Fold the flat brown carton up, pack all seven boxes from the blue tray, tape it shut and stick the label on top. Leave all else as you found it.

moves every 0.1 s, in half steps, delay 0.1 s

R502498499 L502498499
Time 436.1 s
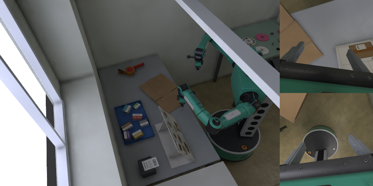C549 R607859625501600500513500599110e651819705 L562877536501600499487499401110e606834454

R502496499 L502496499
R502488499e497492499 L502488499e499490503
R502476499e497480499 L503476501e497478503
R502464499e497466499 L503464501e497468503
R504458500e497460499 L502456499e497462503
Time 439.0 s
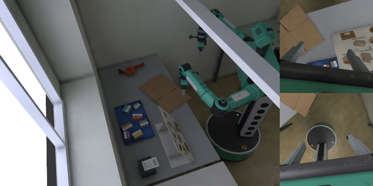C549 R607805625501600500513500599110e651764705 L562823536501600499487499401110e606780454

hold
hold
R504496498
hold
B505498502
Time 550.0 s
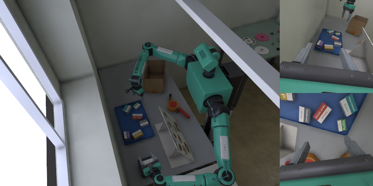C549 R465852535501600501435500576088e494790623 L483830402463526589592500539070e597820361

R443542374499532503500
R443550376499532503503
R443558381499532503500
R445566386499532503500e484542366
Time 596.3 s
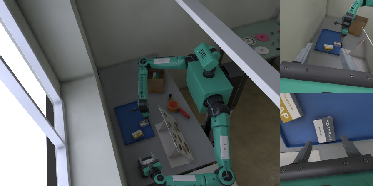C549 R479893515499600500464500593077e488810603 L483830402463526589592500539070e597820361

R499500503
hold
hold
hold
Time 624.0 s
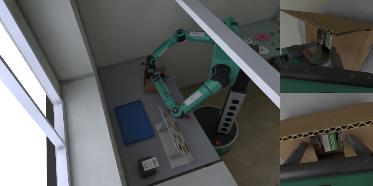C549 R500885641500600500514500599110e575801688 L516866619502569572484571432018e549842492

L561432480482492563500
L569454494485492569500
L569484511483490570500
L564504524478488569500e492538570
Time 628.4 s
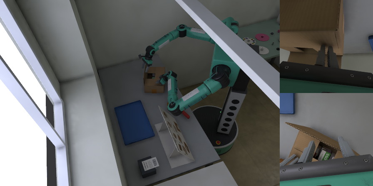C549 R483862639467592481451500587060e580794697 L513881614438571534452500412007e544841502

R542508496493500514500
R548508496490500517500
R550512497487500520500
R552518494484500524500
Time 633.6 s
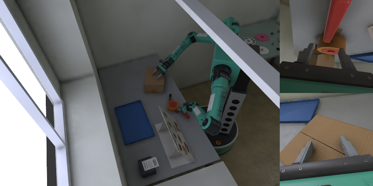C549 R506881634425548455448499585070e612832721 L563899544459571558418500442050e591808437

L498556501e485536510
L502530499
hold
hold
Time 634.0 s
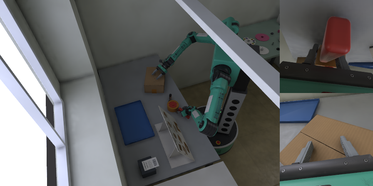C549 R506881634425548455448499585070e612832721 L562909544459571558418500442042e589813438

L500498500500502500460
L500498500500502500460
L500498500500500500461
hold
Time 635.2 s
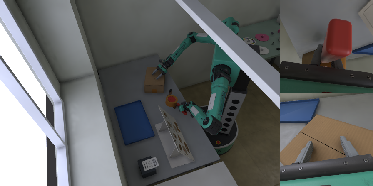C549 R506881634425548455448499585070e612832721 L553885543460572557410480461022e594797434

L423382518472544542500
L422372532471544544500
L424364546470546542500
L426358562470548542500
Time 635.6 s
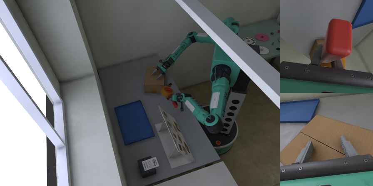C549 R506881634425548455448499585070e612832721 L537860549458573554413450499022e592796435

L432358577470546542500e410538543
L439362589471542540500e382534565
L447366604470540538500e361526589
L455374613471538535500e355510611
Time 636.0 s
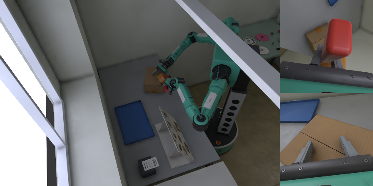C549 R506881634425548455448499585070e612832721 L524832566455573551436434539022e569803448

L462382619472536533500e361492625
L469390625472534531500e371470641
L474400632472532531500e387456652
L478412636473530528500e407442654
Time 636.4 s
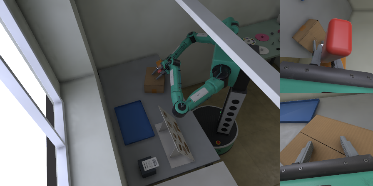C549 R506881634425548455448499585070e612833721 L517810592450574546465435567022e542797478

L483424639474528526500e429438654
L486432642475524523500e446436654
L490446640474522521500
L490456640476520521500
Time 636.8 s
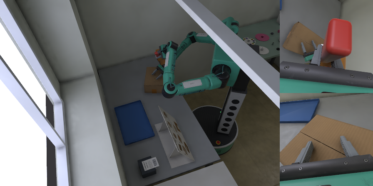C549 R506881634425548455448499585070e612833721 L514797621445574539489447584022e530783511

L492468639475518519500
L493480637476516516500
L491490633476514516500
L491502631478512515500
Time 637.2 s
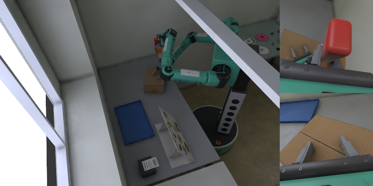C549 R506881634425548455448499585070e612833722 L513792650440573531505465593022e531773543

L493514626479508513500
L492526620481506512500
L493540611480504510500e549502625
L492556598482500509500e552514617
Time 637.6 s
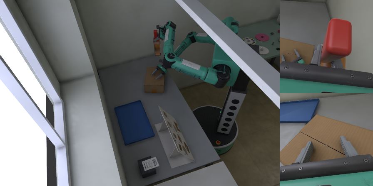C549 R506881634425548455448499585070e612833722 L512797675434572522512482598022e540770571

L496572580486500508500e545532596
L496594554491500506500e530550568
L494612528494498502500e517560541
L494628507498498501500
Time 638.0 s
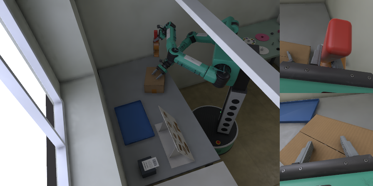C549 R506881634425548455448499585070e612833721 L512815689430570515512492599022e548778586

L496626495
L497620488
L499602487
L500590485
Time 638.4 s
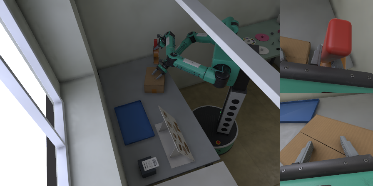C549 R506881634425548455448499585070e612833721 L511840688430570514512492599022e547792586

L501566487
L501532491
hold
hold
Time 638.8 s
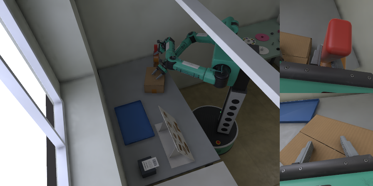C549 R506881634425548455448499585070e612833721 L511849686430570514512492599022e546797585

hold
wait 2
L500496496
L501496493
Le499492498
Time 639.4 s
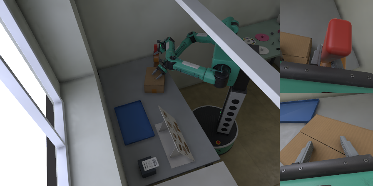C549 R506881634425548455448499585070e612833721 L511848686430570514512492599022e546797585

hold
hold
R502520499500500496500 L498500484
R502526499500498496500 L494498468502498499500
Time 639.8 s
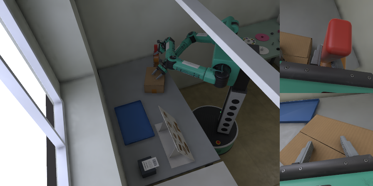C549 R506881634425548454448499585070e612832721 L511849685430570515512492599022e545795584

R502526499502498495500 L491498456
L493500457500498500500
L495500472
L497500482
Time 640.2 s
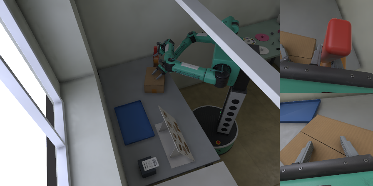C549 R506881634425547453447499585070e612832721 L509849679430570517511487599022e541796577

hold
hold
L498476490
L501452491
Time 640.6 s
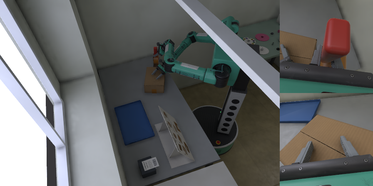C549 R506881634425547453447499585070e612832721 L510848679430570517511487599022e541795577

L501438491
L499440492
L497448488
L496458484
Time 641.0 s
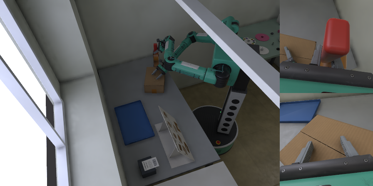C549 R506881634425547453447499584070e612832721 L510836678430570516511489599022e540789576

L497474482
L499488481
L500500485
L499508487
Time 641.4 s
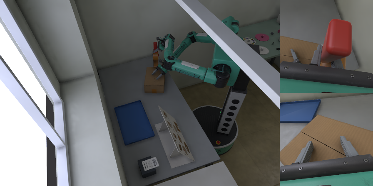C549 R506881634425547453446499584070e612832721 L509833675430570513511492599022e540787574

L498508490
L500504494
hold
hold
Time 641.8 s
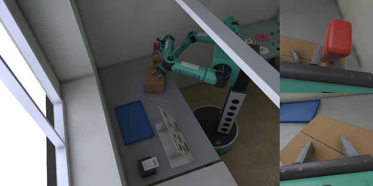C549 R506881634425547453447499585070e612832721 L509834674430570514511492599022e539788573

L497504488
L497504476
L495506467
R507526501503502492486 L495504467e489498472
R528516506506504487500 L496504469502500499500e489494474
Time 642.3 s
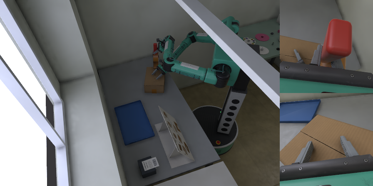C549 R506881634425547453447499585068e612832722 L509834670430570514511491599022e537787568

R550506512510506481468 L497504471
R563504511513506478500 L496504465504500500500
R561508507514506477485 L496504458504500500500
R549518504513504480500e493466509 L496504448506500500500
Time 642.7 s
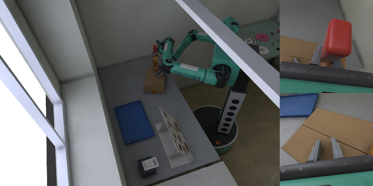C549 R516881636429557459449500586020e614827726 L508834664430570516511489599022e534786561

R536528503510502483500e487474501 L493504436511500500500
R521530504507502486500e490488497 L492506411519500499500
L488506386525500498500
L487510372529500497500
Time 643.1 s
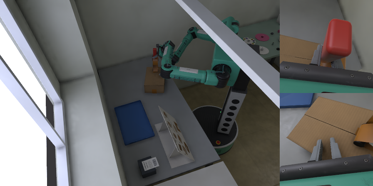C549 R522881636434564462450499587020e614823727 L507834649431568523511478597022e529788540

L484514370529500497500
L485518372529498497500
L485520377525498498500
L485522377524500497500
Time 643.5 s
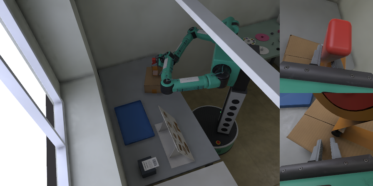C549 R522881636434564462450500587020e614823727 L504836624433563539510455589022e531797505

L487522378523500497500e555524353
L489524377523500499500
L489526382523498499500
L486528387523500497500
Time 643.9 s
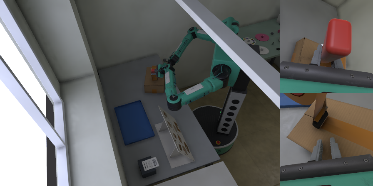C549 R522881636433564462450500587020e614823727 L501840599434554552510437577022e545803474

L487530393521500498500
L487530404518500497500
L490530416516500498500
L491532435514500498500
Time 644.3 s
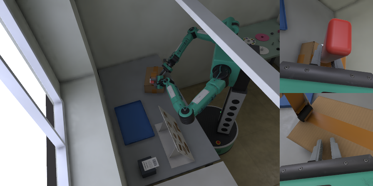C549 R522881636434564462450499587020e614823727 L498845578436545562508423564022e562806454

L494536448513498499500
L497530471513500499500
L501530487514500498500
L500532500513500499500
